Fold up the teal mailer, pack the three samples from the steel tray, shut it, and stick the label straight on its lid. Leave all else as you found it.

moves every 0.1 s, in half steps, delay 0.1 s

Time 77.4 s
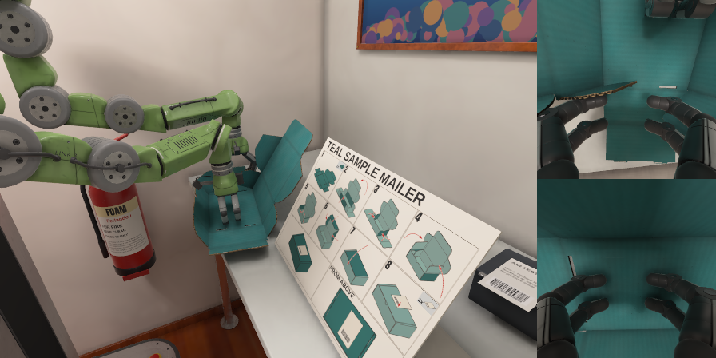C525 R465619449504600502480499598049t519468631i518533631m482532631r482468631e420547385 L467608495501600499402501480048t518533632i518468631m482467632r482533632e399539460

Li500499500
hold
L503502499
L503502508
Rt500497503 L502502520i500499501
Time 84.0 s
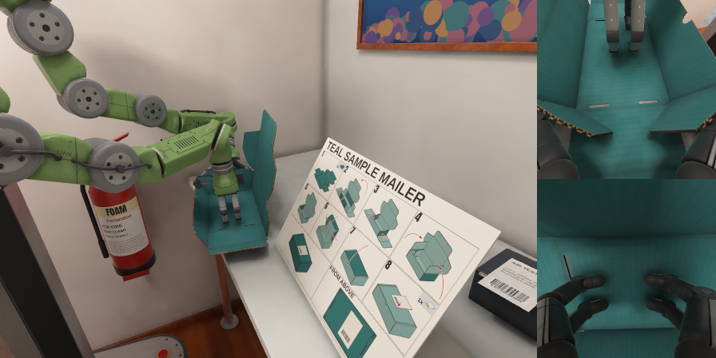C525 R465619450504600502482499598046t518467631i518529631m482532631r482467632e419548386 L458615490507573432400500490126t518600627i518396627m482398629r482602629e403542482

Ri500501504 L507496485496492501500i500504504
Ri500502504 L511492493t501501500i500505504
Ri500503504 Li500505504
Rr500500501 L504498495502502501500i500505504
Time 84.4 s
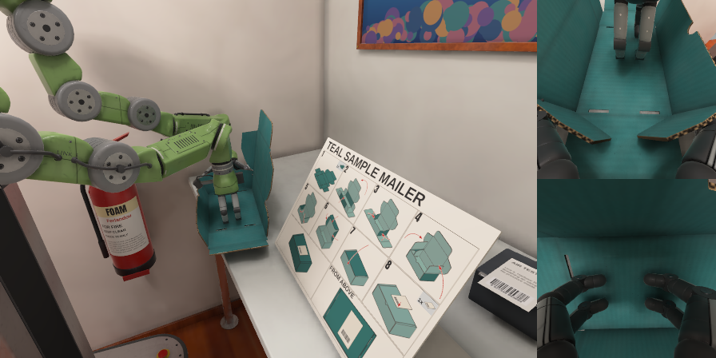C525 R465619450504600501482500598046t518468631i518529631m482532631r482467632e419548386 L459614488513570430402500481126t518601627i518396627m482398629r482602629e401543480

Ri500504504 Li500504503
Rt500498504 Lt501499500
Ri500505503
Ri500506503r500499500
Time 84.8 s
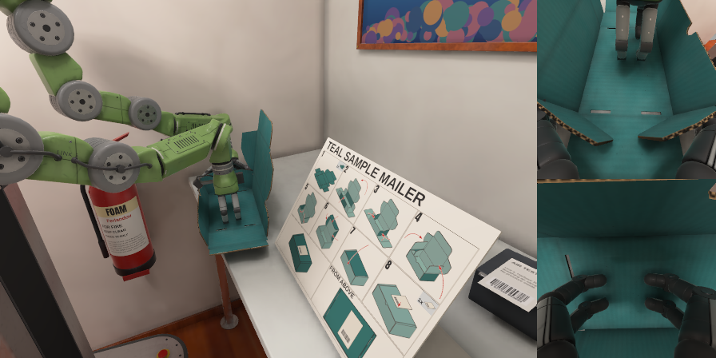C525 R465619450504600501482500598046t518468632i518530631m482532631r482467632e419548386 L459614488513570430402500481126t518602627i518399629m482398629r482602629e401543480

Ri500506504
Rt500497505i500507504r500499500 Lt501499500m500503501r500497501
Ri500507504 L499498496i500501500m500509505r500491505
Ri500508504 L499498496504502501500m500513508r500487508
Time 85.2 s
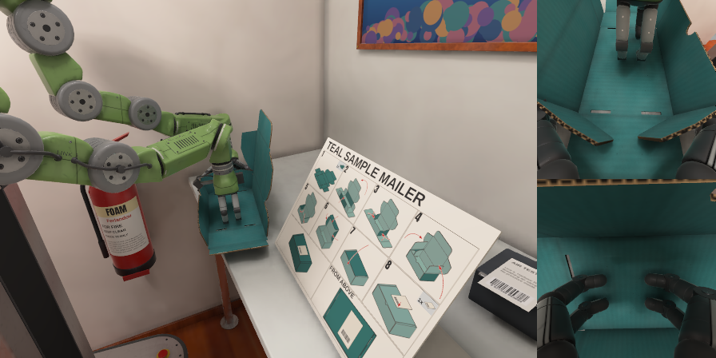C525 R465619450504600501482500598046t518469631i518530631m482532631r482467632e419548386 L459614488513570430402500481126t518601627i518399630m482398629r482602629e401543480

Rt500496505 L501498498t500498503i500501501m500501501r500499501
Ri500509504 L501498498504502501500t500489508i500512508m500511507r500489507
Rt500495505r500499500 L501496498506502500500t500478513i500530516m500528513r500472513
Ri500509504 L500496500t500469515i500547520m500546516r500454516
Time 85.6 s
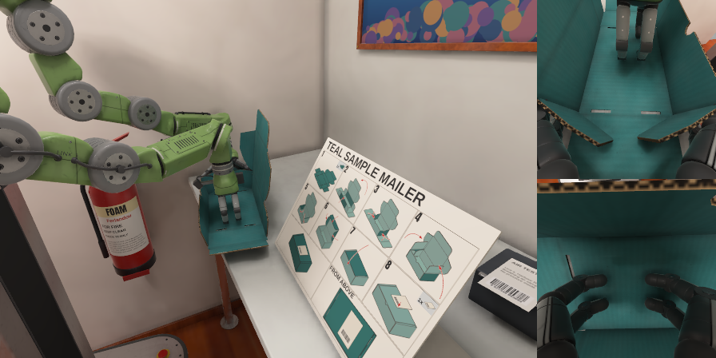C525 R465619450504600501482500598046t519469631i518531631m482532631r482467632e419548386 L459614488513571430402500481126t519599629i518401631m482407635r482593635e401543480

Rt500494505i500510504 L501498498504502501500m500541511r500459511
L497500497504502501500t500469512i500548510m500543504r500455505
Ri500511505 L496508494t500477510i500534509m500529505r500470505
Rt500494505 L496516492t499485507i500520507m500513503r500484504
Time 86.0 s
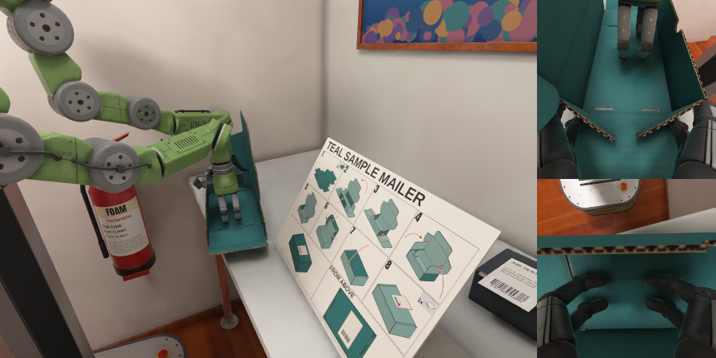C525 R465619450504600501481500598046t519469631i518531631m482532631r482467632e419548386 L460612489513573433402501481126t519583639i518419642m482433647r482569646e400543479

Rt500493505i500512505 L495522490t499492504i500508504m500501501r500498501
Rr500501500 L495524490t499494503i500505502m500497499r500503499
R493520489i500512505 Lt499493504i500507503m500493498r500505498
R493504489t500492504i500513505 Lt499494504i500505503m500491498r500508498
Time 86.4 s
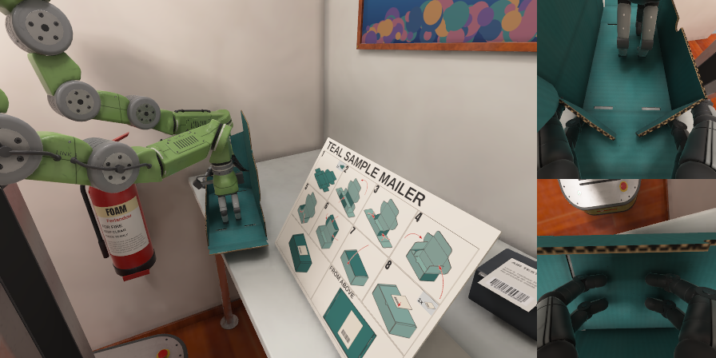C525 R465619450504600501482499598046t519469631i518531631m482532631r482467632e419548386 L460613490512573433402500482126t519585639i518417641m482433647r482568647e401543480

R494476492 Lt499495503i500503502m500490497r500509497
R497442495 Lt500495503i500502502m500490497r500510497
R501410498t500502498i500496498 Lt500494503i500501501m500494497r500510497
R498398493t500505497i500491497 L491518489t500494503i500501500m500495497r500510496
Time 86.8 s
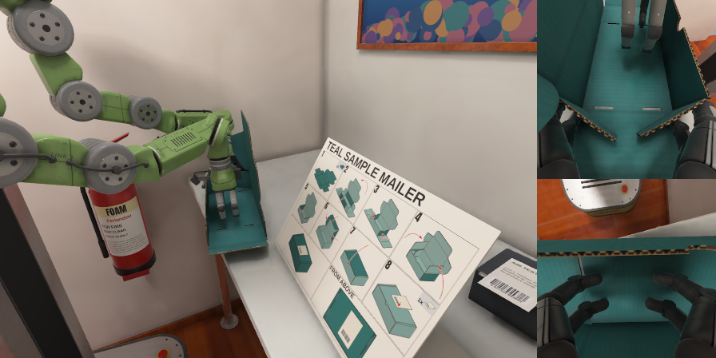C525 R464613448505600501482500598065t519462635i518543636m482532631r482468632e418547384 L460613490511573433402498482126t518588638i518417641m482424645r482571645e402542480

R501406477503508503500t500505497i500491496 Li500501500r500509497
R504424457508516507500i500494498 Lt500497502
R508450439511524510500
R509472431513528511500 Lm500500501
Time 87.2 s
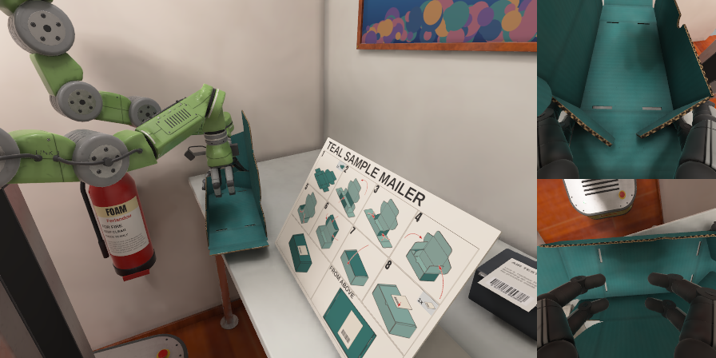C525 R464594444503600505487496599052t519467632i518534632m482532631r482468632e417542380 L460614489511573432402499482126t519587639i518415640m482418641r482578643e401543479

R510486427515530511500 Li500501501r500504498
R510488427515530511500
R507488429514530513500
R507488430514530513500
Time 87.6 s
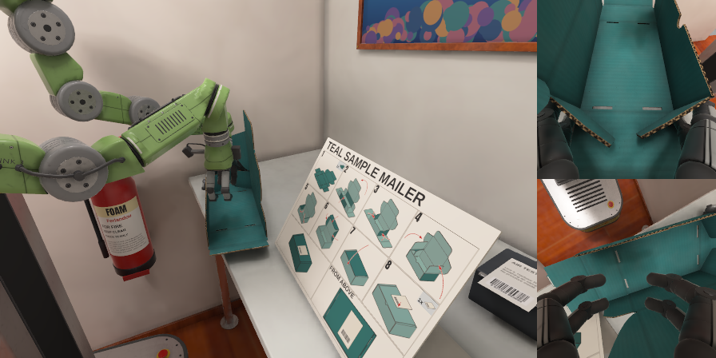C525 R466589430498599516510484598050t519467632i518533632m482532631r482468632e413543367 L460614489511573432402499482126t519588639i518414639m482418642r482578643e401543479

R509488431515530511500
R508490433515530511500
R507494443514530513500 Lm500500499
R507498456512530515500
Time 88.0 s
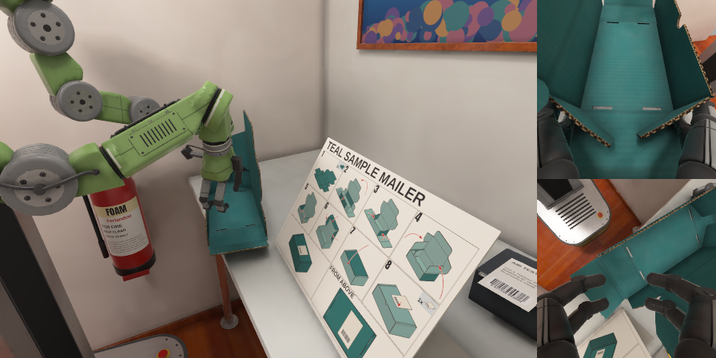C525 R468586415494596529533474591050t519467632i518533632m482532631r482468632e407542358 L460614489511573432402499482126t519588639i518413639m482418642r482578643e401543479

R510504472509530518500 Lr500504499
R507512485508530520500
R506514494509528518500
R505514497509528518500
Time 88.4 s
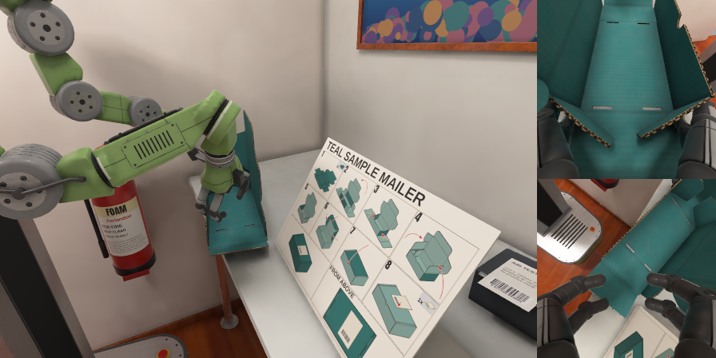C525 R470587409490592539556473578050t519467632i518533632m482532631r482468632e406541356 L460614489511573432402499482126t519588639i518413639m482418641r482579643e401543480

R508512496508528520500
R506512496508530520500
R505514497509530518500
R505514497511528518500
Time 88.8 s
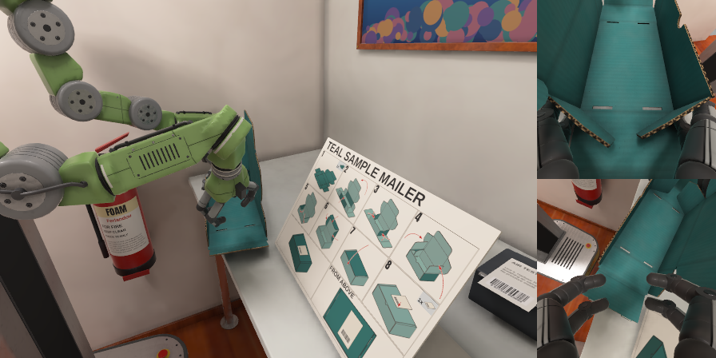C525 R471590409486587547575478562050t519467632i518533632m482532631r482468632e407541355 L460614489511573433402499482126t518588638i518413639m482418641r482579643e401543479

R506512496511528518500
R506514496508530520500
R505514497508528520500
R505512497509528518500
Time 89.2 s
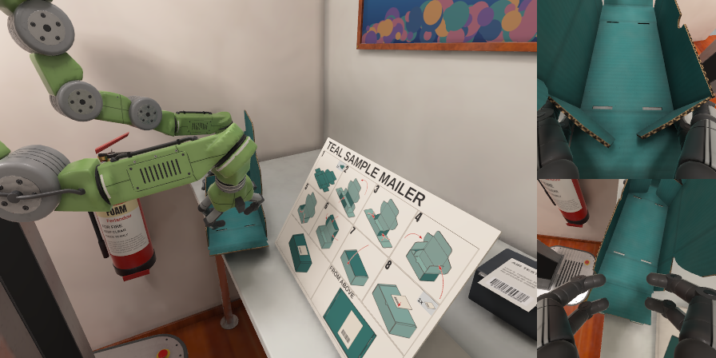C525 R473593409485581556589487543050t519467632i518533632m482532631r482468632e407542354 L460614489511573433402499482126t518588638i518413639m482418641r482579643e401543479

R505512497509528516500
R503512497508524515500
R503508497504518512500
R503506499504512508500
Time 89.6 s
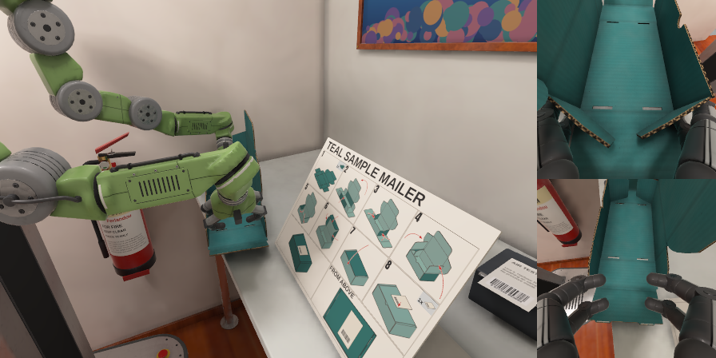C525 R474595408487576564597497524050t519467632i518533632m482532631r482468632e407543354 L460614489511573433402499482126t518588638i518413639m482418641r482579643e401543479

hold
hold
hold
hold
hold
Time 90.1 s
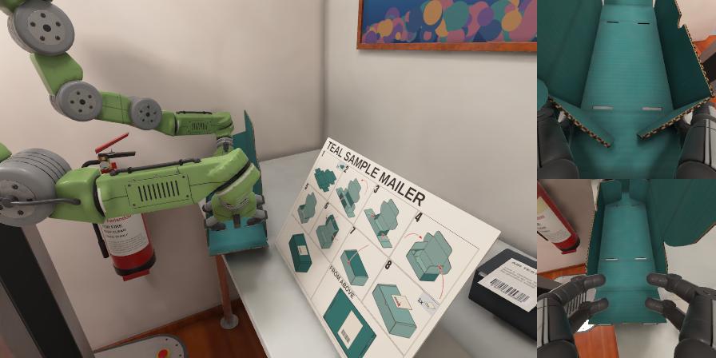C525 R474596408487574566598500519050t519467632i518533632m482532631r482468632e407543354 L460614489511573433402499482126t518588638i518413639m482418641r482579643e401543479

R497498497
R497496497
hold
hold
hold
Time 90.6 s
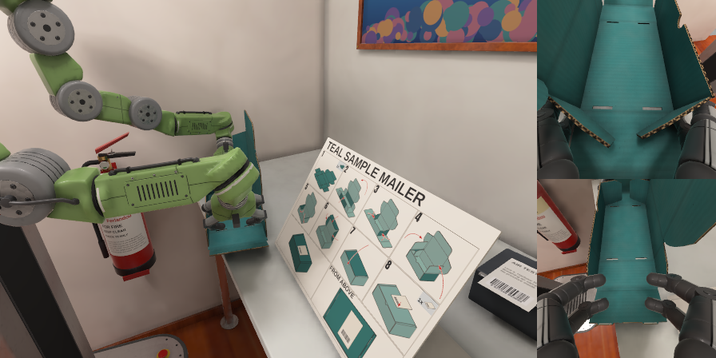C525 R474596408487574566598500519050t519467632i518533632m482532631r482468632e406543353 L460614489511573433402499482126t518588638i518413639m482418641r482579643e401543479

Rt500498501i500502501m500503502r500497501
R498500499t500484506i500517507m500517508r500483507
Rt500459506i500543508m500543509r500457508
Rt500447499i500559499m500559499r500441499
Rt500449489i500550491m500550491r500450491
Rt500469488i500530488m500531488r500470489
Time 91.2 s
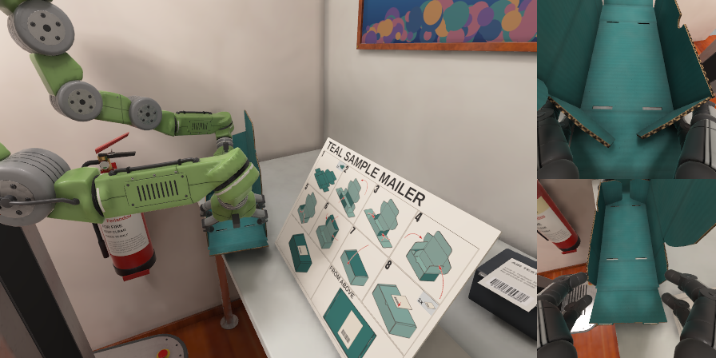C525 R474596408487574566598500519125t519430639i518571641m482570642r482430641e406543353 L460614489511573433402499482126t518588638i518413639m482418641r482579643e401543479

Ri500514492m500514492r500486492
Ri500506496m500506496
hold
R499502502 Lt500498501i500502501r500502499
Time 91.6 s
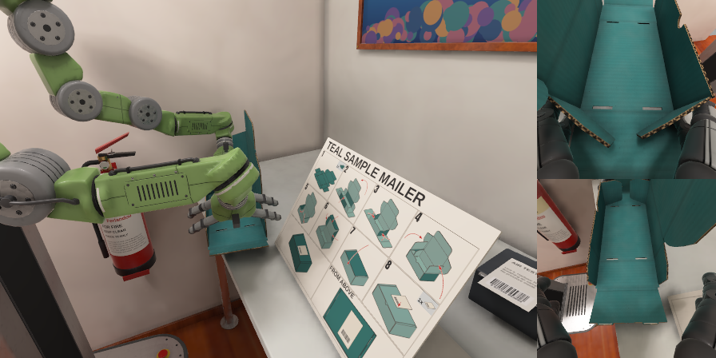C525 R474596408487574566598500519126t519399627i518602629m482602629r482398629e406543353 L460614489511573433402499482126t518588638i518413639m482418641r482579643e401543479

R497510508 Lt500499500i500501500r500501500
R494522517 Lt500501499i500499499m500499499r500501499
R493534527 Lt500502499i500498499m500498499r500502499
R493542533 Lt500502498i500498498m500497498r500503498
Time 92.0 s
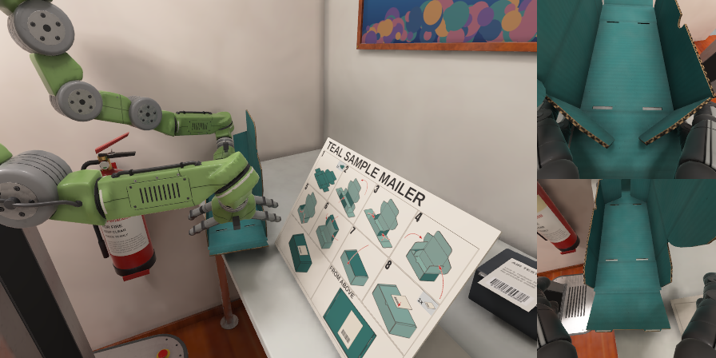C525 R474599411487574566598500519126t519399627i518602629m482602629r482398629e406544354 L460614489511573433402499482126t518589637i518412638m482417641r482579643e401543479

R492544535 Lt500502499i500499499m500497498
R494540532 Li500499499r500504498
R494530523
R496516513 Lr500504499
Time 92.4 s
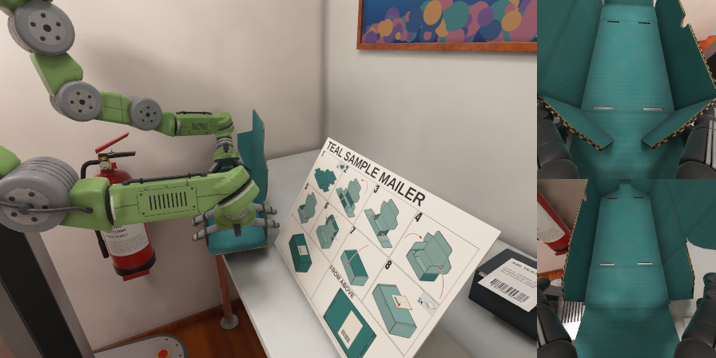C525 R472608418487574566598501519126t519399627i518602629m482602629r482398629e408547355 L460615489511573433402498482126t518593635i518409636m482414639r482580641e401543479

R496506505 Lt500498501i500501501
Lr500504498
Lt500497501r500504498
Li500503502m500501501r500505498
R499500497t500505505i500494504m500494504r500506504 Lt500494504i500502501r500503500
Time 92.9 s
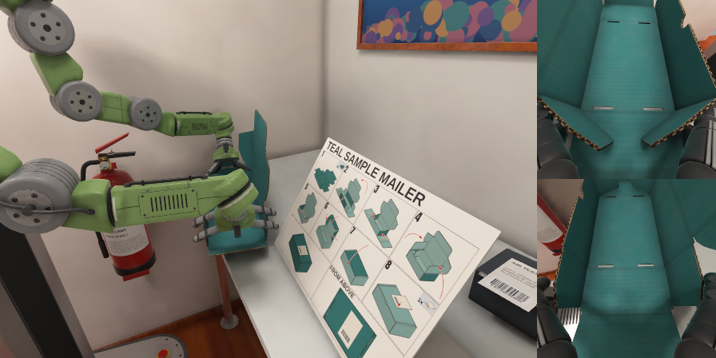C525 R472610420487574566598500519126t519399627i518602629m482602629r482398629e408548355 L460615489511573433402498482126t518592635i518408635m482414638r482581641e401543479

R497502497t500511509i500488507m500488507r500512507 Lt500491506i500507504m500507504r500494503
R497504497t500512510i500487508m500488508r500513508 Lt500487507i500513507m500514506r500486506
R499504497t500512509i500502498m500488507r500512508 Lt500491504i500510505m500510504r500490504
R498506499t500512508m500489507r500511508 Lt500495502i500504502m500505502r500495502
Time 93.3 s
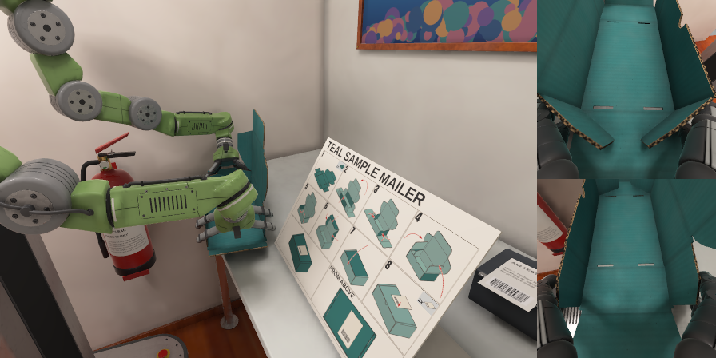C525 R472610419488574566598500519126t519408635i518593634m482593635r482407635e408548355 L459614489511573433402499482126t518588638i518412637m482417640r482580642e401543479

R500506500t500501501i500508495m500488508r500512508 Lt500499501i500498499m500500501r500499501
R500506500t500496497m500489507r500513508 L499510496501500498500t500501500i500495497m500498499r500501500
R500506500m500499500r500513505 Lt500501500m500497499r500501500
R500506500m500504497r500508502 Li500496498m500496498r500502499
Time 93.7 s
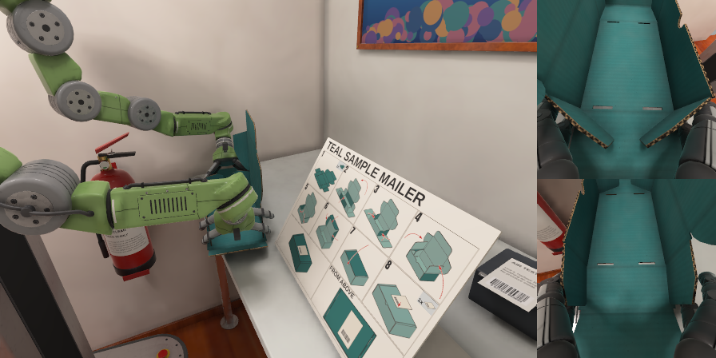C525 R472612419487574566598500519126t519413639i518599631m482581643r482420644e408548355 L459614489512573433402499482126t518588638i518412638m482418641r482580642e401543479

R500506500t500513507i500486510m500483506r500516505 Lt500499500m500495497r500502499
R500508500t500526511i500468517m500460510r500535507 L495508496t500499500i500498499r500502499
R498510499t500537511i500451519m500441507r500554503 Lr500503499
R496512501t500529506i500456513m500449502 Lt500496503i500504502m500503502r500499501
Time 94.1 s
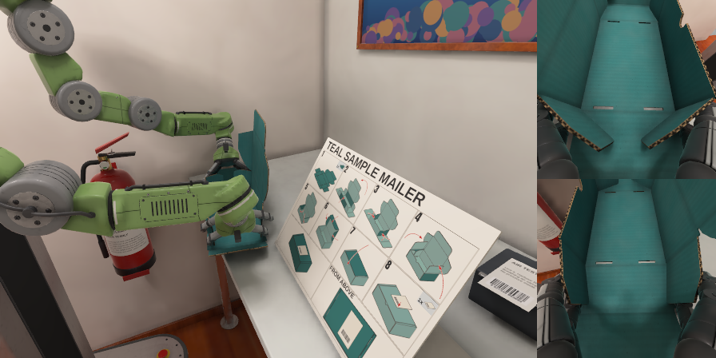C525 R472613419487574566598500518126t519422643i518589638m482569647r482430647e408549355 L460615489511573433402498482126t518589637i518408635m482414639r482581642e401543479

R490518499499498497500t500521503i500467506r500547500 Lt500492504i500509505m500509504r500493503
Rt500511501i500477502r500538498 Lt500488506i500514507m500515506r500487505
Ri500485501 Lt500491505i500509505m500510505r500491504
Lt500494503i500502501m500506503r500494503
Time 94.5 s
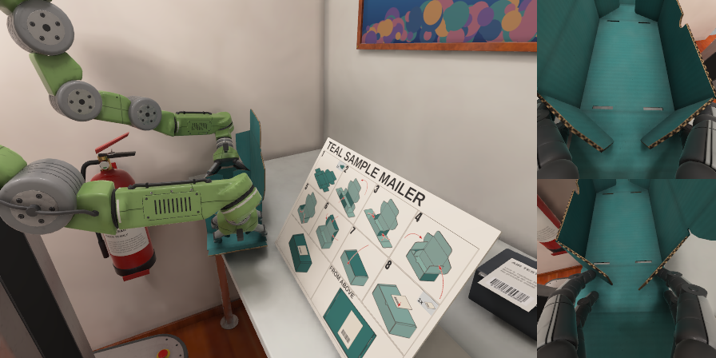C525 R473612419487574566598501518082t519450649i518548650m482565649r482448651e410548356 L459614489511573433402499482126t518587638i518413638m482417640r482579642e401543479

Rt500503500 Lt500496503i500497499m500503502r500496502
Lt500498501i500494497m500501500r500499501
Lt500499501i500494496m500498499r500501500
R484518503 Lt500499500i500497498m500496498r500502499
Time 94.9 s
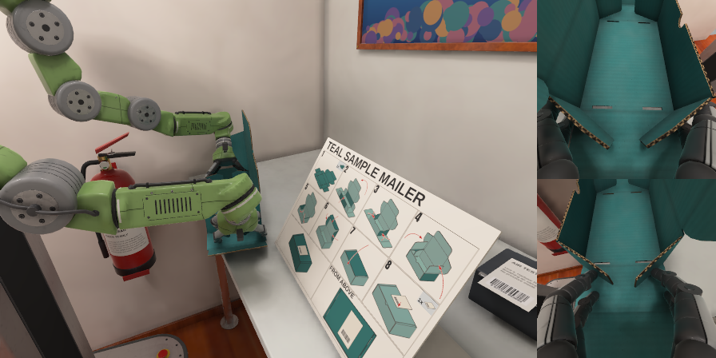C525 R473612419487574566598502518075t518452649i518543651m482565649r482449651e410548356 L459614489511573433402499482126t518587638i518413638m482418641r482579642e401543479

R484514511 Li500498499r500503499
R482510521497498495500 Lt500499501r500503499
R483508532t500509500i500473495m500454488r500531489e491510503 Lt501498502i500501501r500501500
R483506539498498499500t500523495i500465487m500465484r500520486e498508506 Lt501496503i500504502m500502501r500498501
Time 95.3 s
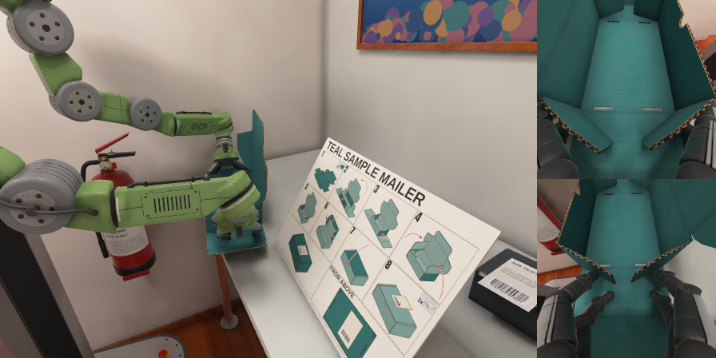C525 R473612421488575565598500518071t518453650i518541651m482536651r482478650e409548356 L459615489511573433402499482126t518589637i518408635m482415639r482581641e401543479

R485502544t500522494i500475490m500488492r500502494e503502509 Li500503502m500501501r500499501
R491494545498500499500t500508496i500503498m500516503r500481503e505498510 Lt500496502i500501500r500501500
R492492548t501493500i500521505m500526507r500474507 Lt500497501i500501501m500499499r500502499
R491496545t501485502i500525506m500526506r500474505 Lt500498501m500498499
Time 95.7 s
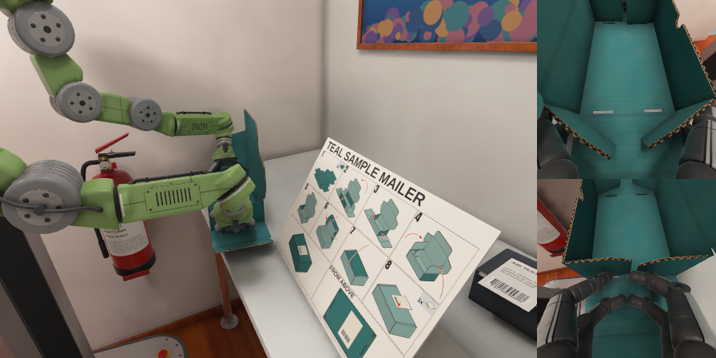C525 R470612429487576564598500520022t518474644i518513641m482512641r482488641e409549358 L459615489511573432402499482126t518589637i518408635m482415639r482582641e401544480

R490496543t501486502i500521503m500520502r500481502 Lm500499499
R492496537i500514501r500487501 Lt500495503i500507504m500503502r500496502
R492496529t500494500i500509500m500507500 Lt500493504i500509505m500506503r500494503
Rt500496500i500506500m500505500r500495500 Li500508505
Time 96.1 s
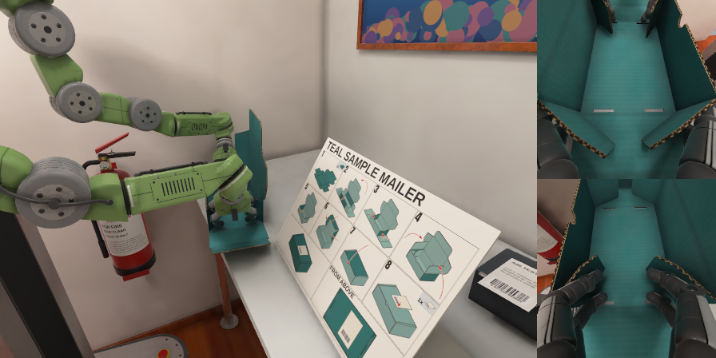C525 R468611439487576563598500519063t519459647i518538647m482539646r482461647e411549360 L459615489511573433402499482126t518590636i518408635m482414639r482582641e401544479

R501496492i500505500m500504500 Li500505503
R508496463t500497500m500504500r500497500 Lt500493504m500505502r500493503
R514496433498500499500i500504500r500497500 Lt500492504i500505503m500506503r500492504
R515492412496500499500 Lt500494504i500503502m500504502r500493503
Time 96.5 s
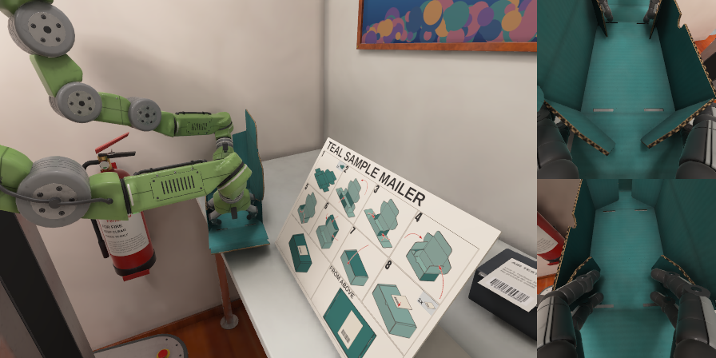C525 R469610437488576564598500519071t518456647i518543647m482544646r482457647e410549360 L459615489511573433402499482126t518588637i518412637m482416640r482581641e401544479

R518480403494500498500i500503500 Lt500495503i500502501m500502501r500495503
R517468406488500498500t500499500i500502500m500502500r500498500 Li500499500m500501500r500497502
R514450420480500497500t500498500i500503500m500503500r500497500 Lt500497502i500498499m500498499r500499501
R510450444480500497500r500498500 Lt501498501i500497498m500497498
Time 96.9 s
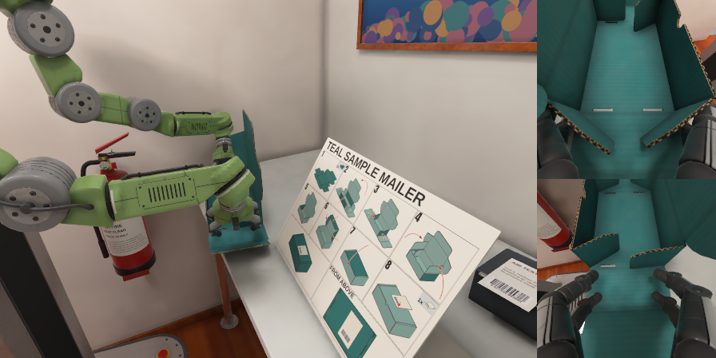C525 R472606418489579560598499519076t518454647i518546647m482545647r482454647e407547355 L459614489511573433402499482126t518588638i518412637m482417640r482581642e401544479

R506474475488500498500 Lm500496498r500501500
Lt500498501i500499499
R498500499 Lt500499501r500502499
Lt500497502i500503502m500502501r500499501
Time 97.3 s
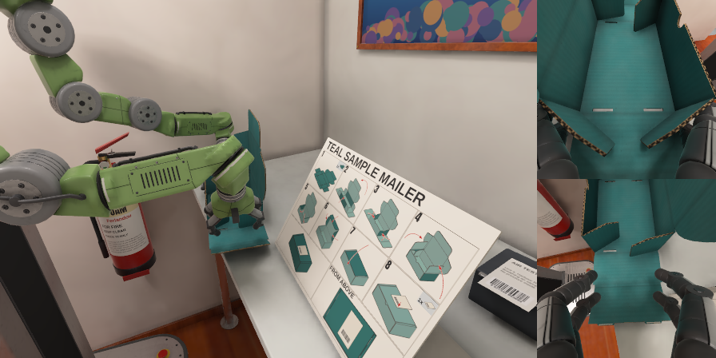C525 R474600411491585553598499519080t518452647i518548647m482548647r482453647e406544355 L459615489511573433402498482126t518589637i518408635m482414638r482582641e401544479

L498498499500500500500t500494503i500506504m500505502r500495502
Lm500504502
Lt500494503i500507504m500505503
Lt500497502
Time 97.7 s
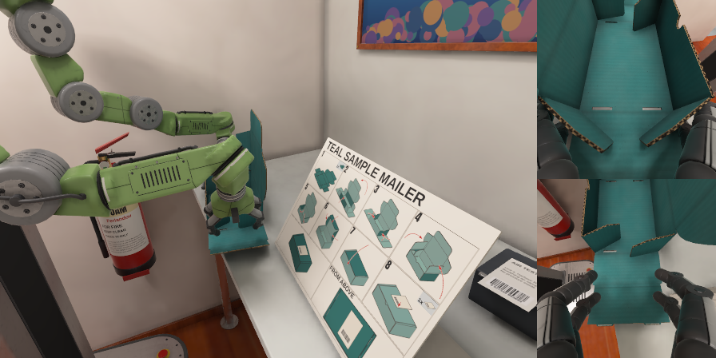C525 R474600411491585552598499519080t518452647i518548647m482548647r482453647e406543355 L459614489510573432402497483126t518587638i518410636m482416639r482579642e402543480

hold
Li500502501m500502501r500499501
R501500498e502488501 Lt500498501i501500500m500500501r500501500e502490501
R503494492498500499500e502484501 L497504495501500498500t500499501i500499500m500499500
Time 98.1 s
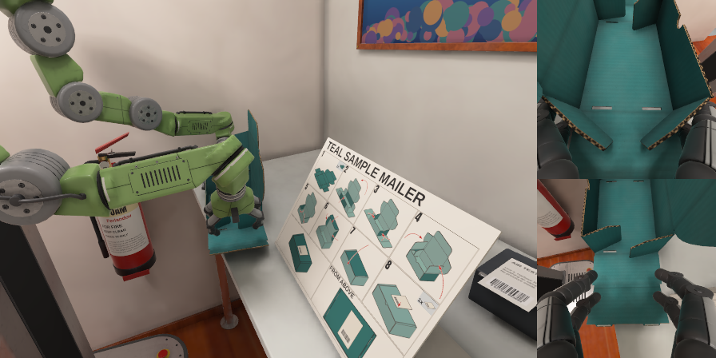C525 R474600411490585552598499519080t518452647i518548647m482548647r482453647e406543355 L459614489511573432402498482126t518587638i518412637m482417640r482579642e401543480

R503482486494500498500e502488501 L494508492502498494500i500498499m500498499r500502499
R501484485494500500500 L492508491t501500500r500502499
R501490492 L494508492m500498499r500501500
hold
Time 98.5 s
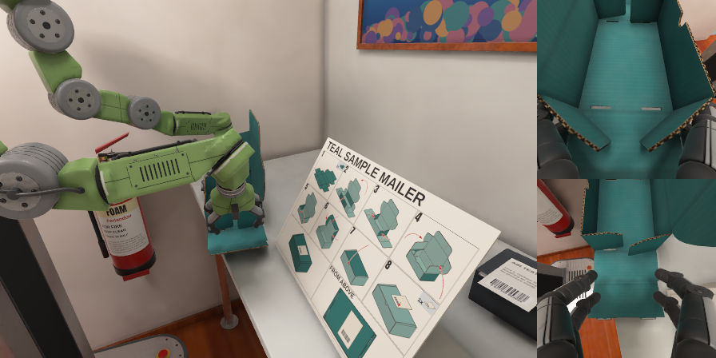C525 R474598409491586550598500519080t518452647i518548647m482548647r482453647e406541355 L459615488512573433402499482126t518587638i518409635m482415639r482583641e400542479

Lr500499500
Li500501500r500499500
hold
Li500502501
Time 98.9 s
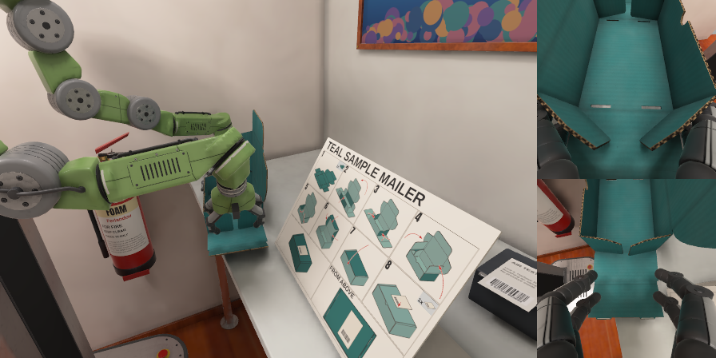C525 R474598408491586550598500519080t518452647i518548647m482548647r482453647e407541355 L459615488512573433402500482126t519588638i518408635m482414639r482584640e400543479

Lt499499501i500504503m500504502r500496503
Rr500499500 Lr500495503
Rt500495501i500505501m500505501r500495501 Lt499498501i500504503
Rt500487502i500513501m500513502r500486501 Lm500504502r500494503
Rt500478501i500521501m500521501r500479501 Li500504502
Rt500481499i500521499m500521499r500479499
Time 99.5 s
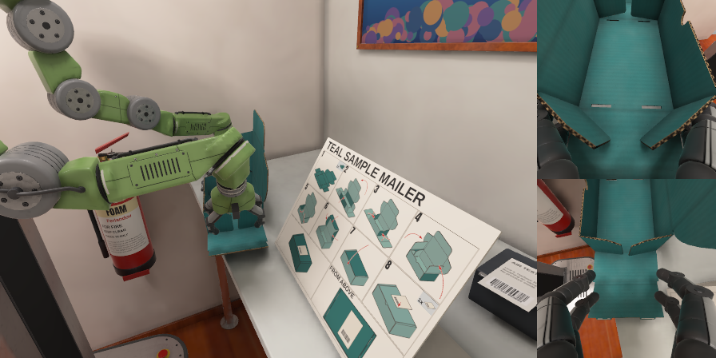C525 R474598408490586549598500519090t518447648i518553648m482553648r482447648e407541355 L459615488512573433402500481126t518588638i518409635m482414639r482584640e400543479

hold
Rt500493499
Rt500497499
Rt500499500
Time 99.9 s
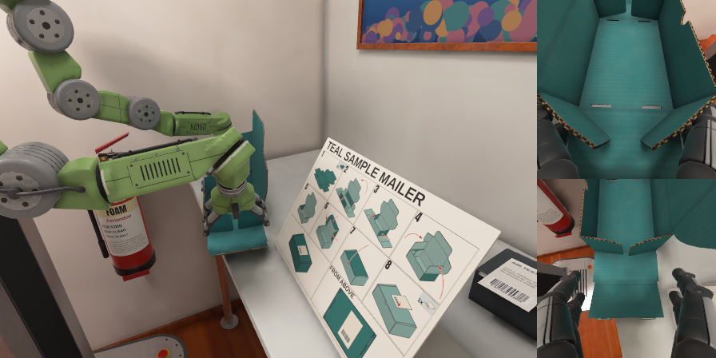C525 R474598408490586549598500519126t519427647i518573647m482573647r482427647e407541355 L459615488512573433402500481126t518588638i518410635m482414639r482584640e400543479

Rt500507500i500497500m500497500r500503500
R499500497499496497500t500512500i500492500m500491500r500508500 Lt501499501i500502501m500502501r500496502
R499500496499490496500t500512500i500489500m500489500r500511500 Li500501501
R497500495499482491500t500509499i500490499m500489499r500510499 Lm500501501r500497502
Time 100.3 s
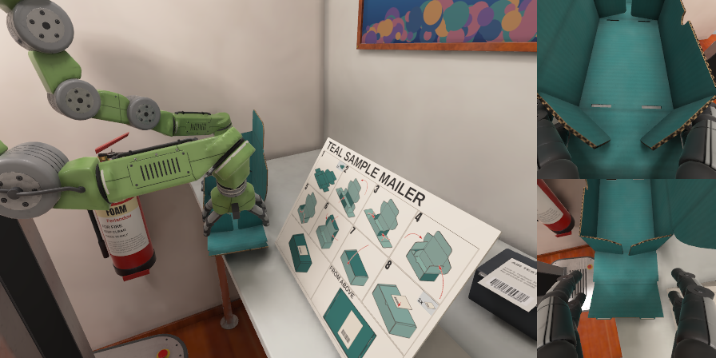C525 R474598408491587549598499520122t518432647i518570647m482570647r482430647e407541355 L459615488512573433402500481126t518588638i518409635m482414639r482584640e400543479

R498502493498474489500t500506499i500490499m500490499r500510499
R499502491498470487500t500505500i500490500m500489500r500510500 Li500501501m500501500r500498501
R499502491499468485500t500505500i500488500m500488500r500512500
R499502491499466485500t500506500i500488500m500487499r500512500 Lm500500499
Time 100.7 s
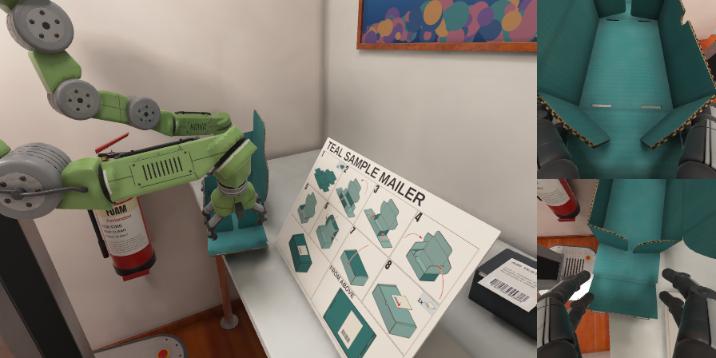C525 R474598407489588546593492537098t518443646i518557647m482556646r482444647e407541355 L459615488512573433402500482126t519588638i518408635m482414639r482584640e400543479

R499500491499466485500t500507500i500489497m500488495r500511497 Li500501501r500499501
R500500494499466485500t500508500i500488491m500488489r500512491 L495504496
R498502493497466484500t500508500i500487486m500489486r500513486 Li500502501m500500501r500498501
R498502493497466484500t500508496i500495493m500496493r500505493 Li500503502m500502502
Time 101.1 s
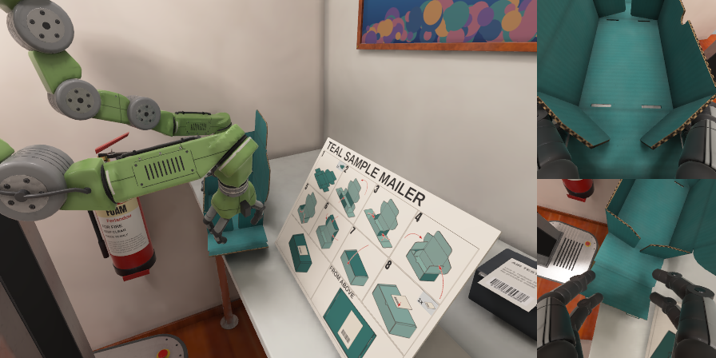C525 R474599405488590543579482559075t518450646i518542644m482540642r482458644e408542355 L459615488512573433402499482126t519588638i518407634m482414638r482585640e400543479

R499500491499466485500t500509492i500496493m500497494r500503493
R499500491499466485500t500509489m500499498r500501496 Lm500502501
R499502491498468487500t500505493 Li500502501m500501500
R498502493496468486500t500504495
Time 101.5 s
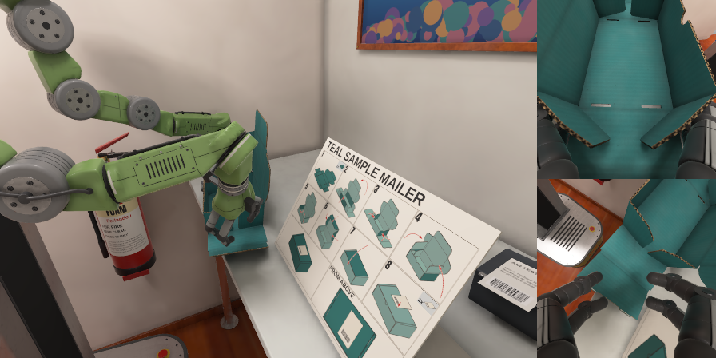C525 R474599403488592538558475578055t518462639i518533633m482533632r482466633e408543356 L459615488512573433402500481126t519588638i518407635m482413639r482585640e400543478

R498502493497466484500t500503496 Lr500498501
R499502491499466485500t500503500i500497498m500496499r500504499
R499502491499466485500t500504501i500492497m500491497r500509498
R499500491499466485500t500501498i500501500m500501500r500500501
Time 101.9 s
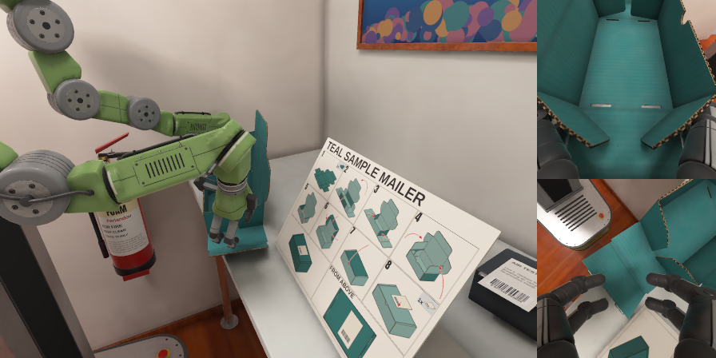C525 R474600402489594534534472590050t518467633i518532632m482532632r482468631e408545356 L459615488512573433402499482126t519588638i518407634m482413638r482585640e400543479

R498502493499466485500t500500497i500503501m500503501r500497501
R499502491497468484500 Lm500501501
R499500491497468484500
R496502492498468487500
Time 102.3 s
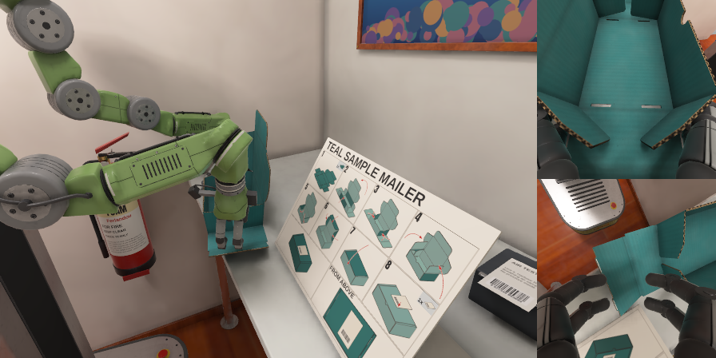C525 R474600400492595530507470595048t518468632i518532631m482532632r482468632e407546355 L459615488512573433402499482126t519588638i518407634m482413638r482585640e400543479

R496502492499472489500
R500500494499482491500
R499504496498488493500
R498514499
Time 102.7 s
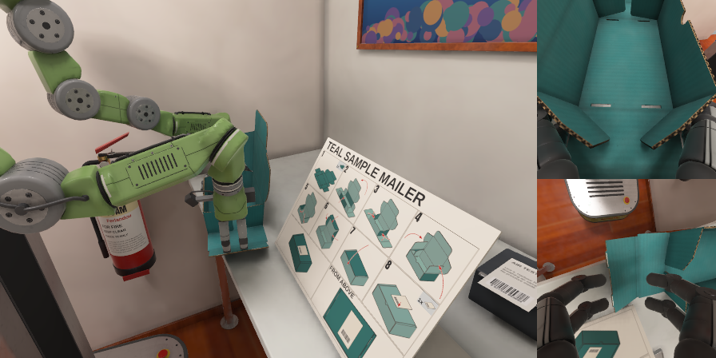C525 R474601398495596528485472595049t518468632i518533631m482532632r482468631e405547355 L459615488512573433402499481126t519588638i518407634m482413639r482585640e400543478

R497526501
R497548503498500499500
R497564508496500499500
R495560521496500499500 Lr500499501
